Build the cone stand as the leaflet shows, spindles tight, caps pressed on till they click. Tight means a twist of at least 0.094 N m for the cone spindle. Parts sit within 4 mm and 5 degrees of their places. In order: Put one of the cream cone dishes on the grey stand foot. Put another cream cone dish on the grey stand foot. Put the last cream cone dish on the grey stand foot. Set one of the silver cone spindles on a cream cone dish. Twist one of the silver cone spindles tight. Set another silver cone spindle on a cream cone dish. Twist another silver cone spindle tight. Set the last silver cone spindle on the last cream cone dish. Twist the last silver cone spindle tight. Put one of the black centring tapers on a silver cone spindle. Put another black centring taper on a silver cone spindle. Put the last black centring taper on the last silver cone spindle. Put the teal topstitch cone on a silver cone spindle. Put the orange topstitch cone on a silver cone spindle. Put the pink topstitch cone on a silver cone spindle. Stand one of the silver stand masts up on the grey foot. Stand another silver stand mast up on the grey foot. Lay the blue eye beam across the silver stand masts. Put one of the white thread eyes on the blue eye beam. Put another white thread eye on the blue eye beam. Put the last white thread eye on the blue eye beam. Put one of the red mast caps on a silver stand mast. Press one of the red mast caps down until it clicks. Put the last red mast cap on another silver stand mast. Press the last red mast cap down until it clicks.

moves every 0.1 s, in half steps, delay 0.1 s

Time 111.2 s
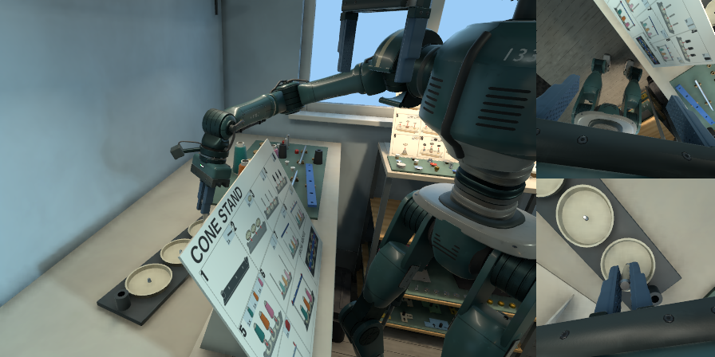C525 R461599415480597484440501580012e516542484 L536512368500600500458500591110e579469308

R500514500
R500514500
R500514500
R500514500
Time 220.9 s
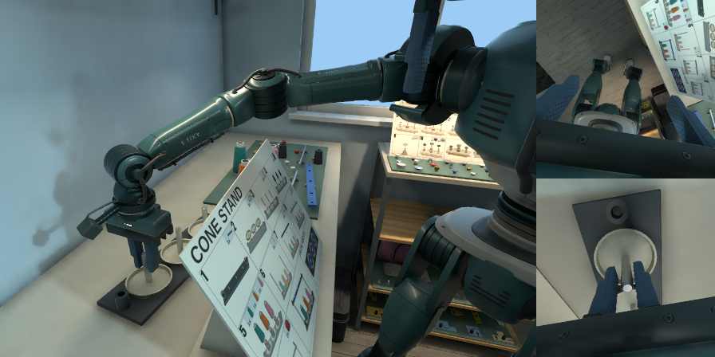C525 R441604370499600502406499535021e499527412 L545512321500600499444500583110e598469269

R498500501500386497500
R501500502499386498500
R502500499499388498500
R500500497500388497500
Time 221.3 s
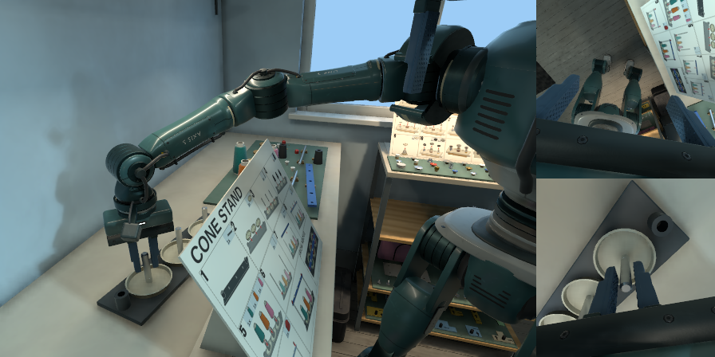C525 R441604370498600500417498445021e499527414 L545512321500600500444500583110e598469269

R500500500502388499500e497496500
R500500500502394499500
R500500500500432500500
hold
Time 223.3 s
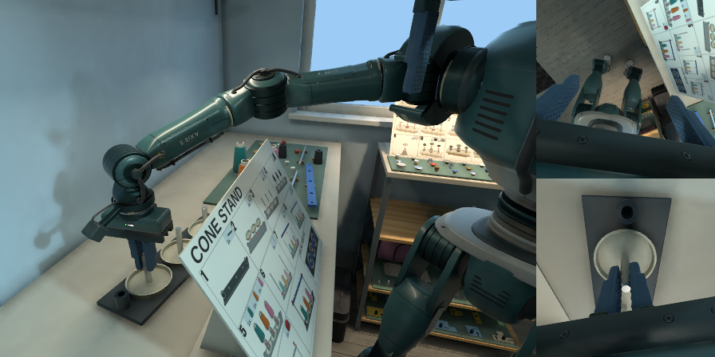C525 R441604370500600502404500528012e498527412 L544512321500600499444500583110e598469269

R503498500501614504500
R503498500501612504500
R503498500501612504500
R503498500503612503500
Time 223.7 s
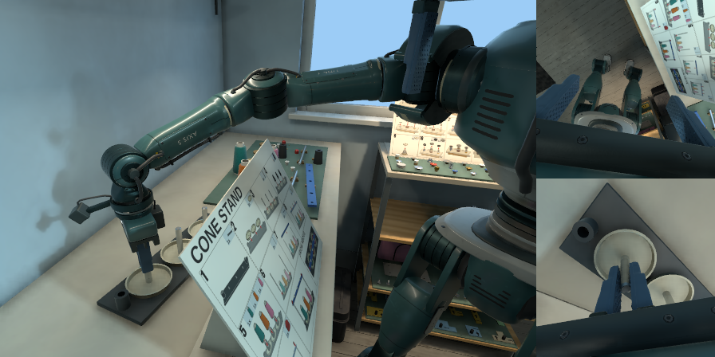C525 R441604370502600501456500590012e498527411 L544512321500600499444500583110e598469269

R503498500503614503500
R504498499503612503500
R504498499503612503500
R503498497503612500500
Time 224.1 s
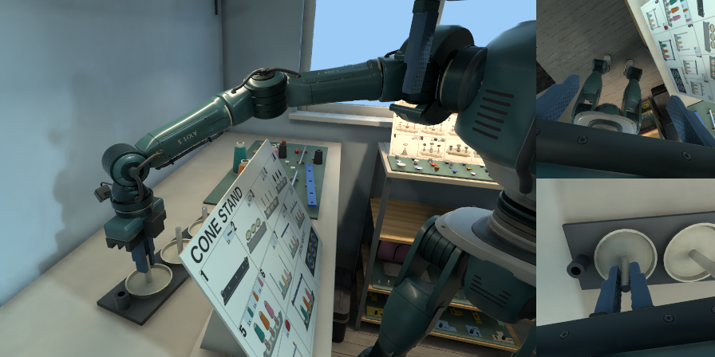C525 R441604370502600499537500593012e498527412 L544512321500600499444500583110e598469269

R503498497503614500500
R503498497501614502500
R503498497500612500500e496488498
R503498497500612500500
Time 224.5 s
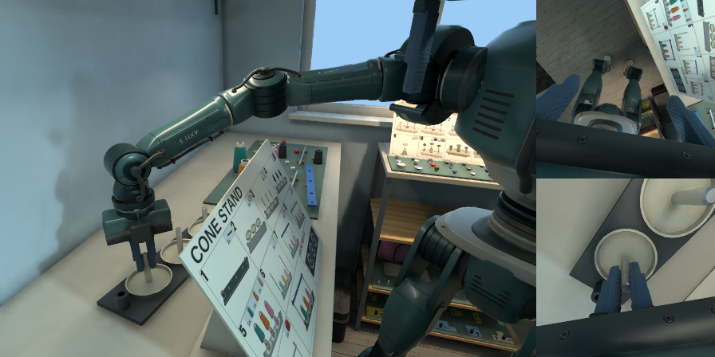C525 R441604370501600499590500544012e498526412 L545512321500600499444500583110e598469269

R502498496500614500500
R502498496500606500500
R502498496500566500500
hold
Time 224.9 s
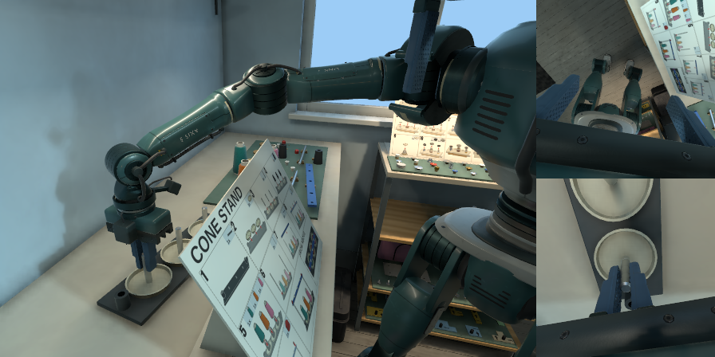C525 R441604370500600498591499459012e498525412 L545512321500600499444500583110e598470269

hold
hold
R500498497500500500510
R500500497500500500509
hold
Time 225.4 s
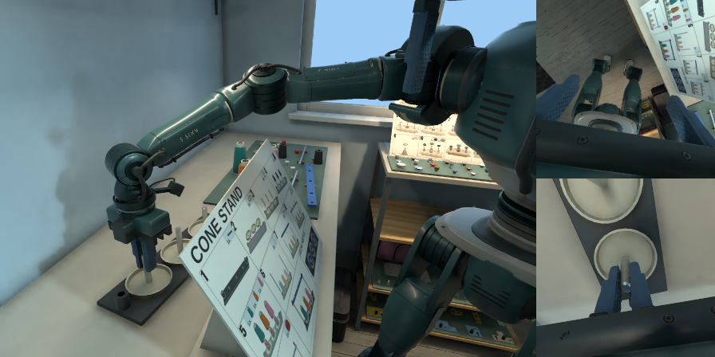C525 R441604370500600498589499454014e498524412 L545512321500600499444500583110e598470269

hold
R501500502500474500500
R501500502499430498500
R500500500500398497500
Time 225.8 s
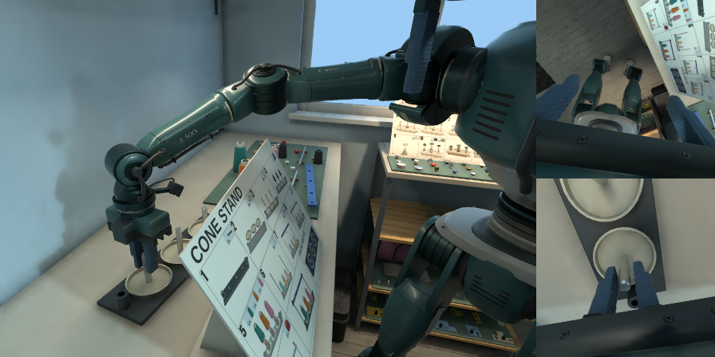C525 R441604370500600498590499456021e498524412 L545512321500600499444500583110e598470269

R500500500502388499500
R500500500502386499500
R500500500499386498500
R500500500500386497500
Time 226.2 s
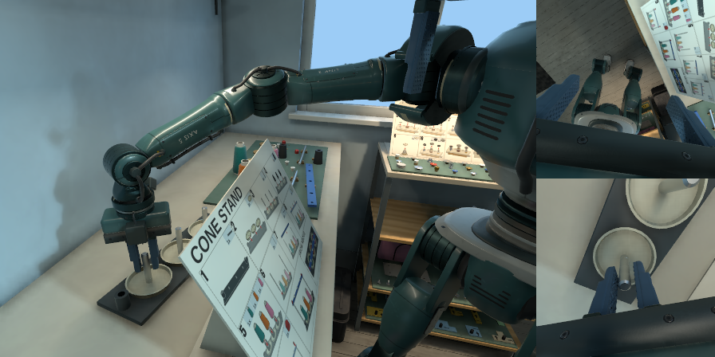C525 R441604370502600499593499537021e498526412 L545512321500600499444500583110e598470269

R501500502502388499500
R500500500500386500500
R498500501499388498500
R500500500500388497500
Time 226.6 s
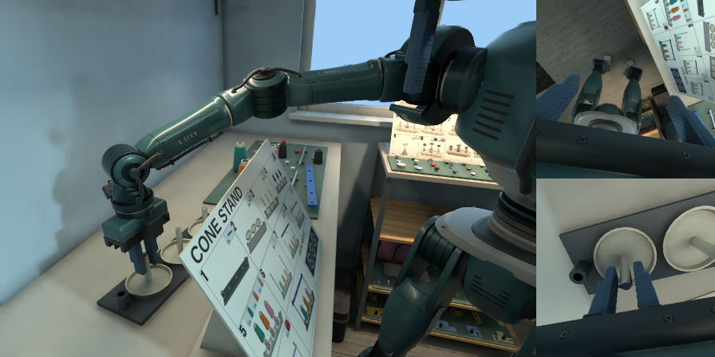C525 R441604370502600501534499594021e498526411 L545512321500600500444500583110e598470269

R500500500502388499500
R500500500502386499500
R498500501500388497500
R500500500500388497500
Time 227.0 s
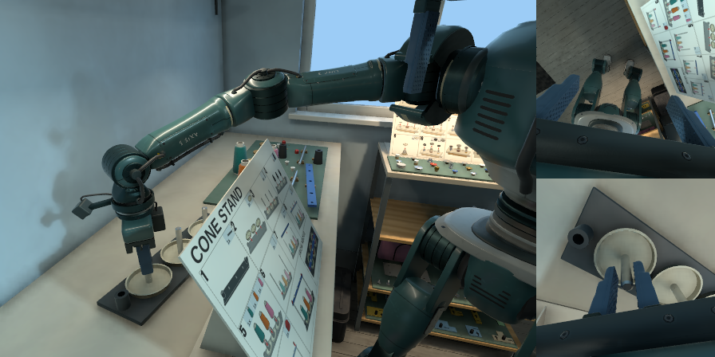C525 R441604370501600502454498589021e498527411 L545512321500600500444500583110e598470269

R500500500499388498500
R499500498499386498500
R497500500499386498500
R498500501502386499500
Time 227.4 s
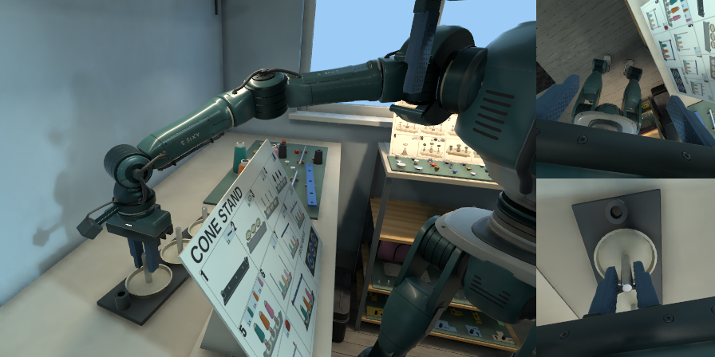C525 R441604370499600502403499526021e499527412 L545512321500600499444500583110e598470269

R500500500502388499500
R502500499500388497500e500492503
R500500500500388497500
R500500500499386498500
